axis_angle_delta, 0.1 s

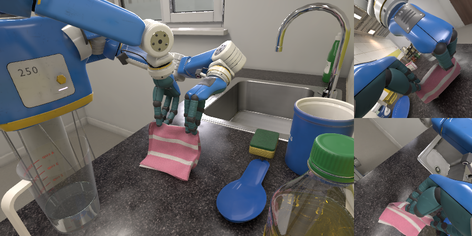R 482 142 102, 3 -39 -92, -8 92 -39, 0, tips 13 32 124, 20 47 124, 4 46 126. L 577 150 106, 3 -39 -92, -8 92 -39, 0, tips 16 -38 125, 22 -52 126, 5 -50 125. Camera 865 -224 384, -59 66 -46, 76 64 -6

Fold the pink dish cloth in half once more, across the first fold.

right position: -0.3 2.8 -3.9; rotation: -0.99 -0.17 0.00 1.9; thumb: 0.4 1.2 -0.3; index: 0.0 -0.7 -0.3; middle: 0.1 -0.4 -0.2
left position: -0.2 2.8 -4.2; rotation: -0.98 -0.19 0.02 1.9; thumb: 0.0 -1.3 -0.4; index: -0.2 0.9 -0.4; middle: -0.1 0.3 -0.2
